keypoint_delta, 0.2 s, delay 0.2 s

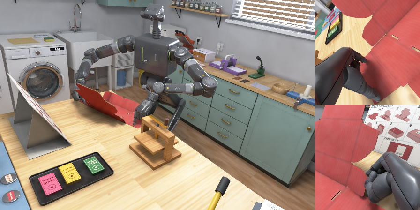R -399 703 1328, 49 72 -49, -37 -33 -87, 0, tips 21 44 80, 17 49 125, 6 44 75, -10 40 66, -22 39 60. L -33 727 1195, -1 100 -1, 71 2 70, 62, tips 14 7 124, 14 -94 127, 6 -45 63, -10 -43 56, -22 -42 52. Base. Camera 1522, 4 46 89, 100 -10 0

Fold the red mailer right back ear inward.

R537487527490508503490508503t500500500i500499500m499500501r500500500l500500500 L502515501490500492512501513t501488503i501506501m500500500r500500500l500500501 B500500500
